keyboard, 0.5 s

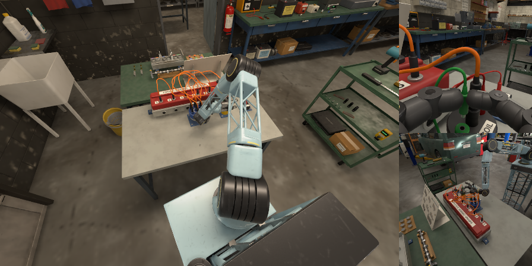R 193 809 922, 67 3 75, 75 0 -67, 2, tips 0 -15 157, 30 94 176, 0 11 160, -30 101 174. Base. Camera 979, 0 81 59, 100 0 0

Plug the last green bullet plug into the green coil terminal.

> a5 f8 s4 x2
